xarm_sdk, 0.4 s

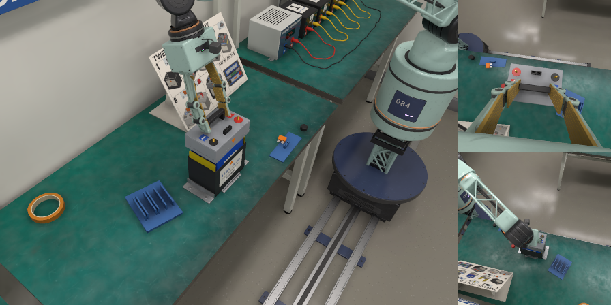R 939 -410 245, 0 36 -93, 100 -1 0, 81. Base. Camera 1580 75 932, -58 -38 -72, -58 81 3
arm.set_servo_cartesian([938.7, -410.2, 244.7, -179.9, -21.0, 89.6])
arm.set_gripper_position(390)
base.move(0.0, 0.0, 0.0)

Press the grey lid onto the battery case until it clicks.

arm.set_servo_cartesian([938.1, -409.9, 240.7, -180.0, -20.7, 89.6])
arm.set_gripper_position(349)
base.move(0.2, 0.0, 0.0)
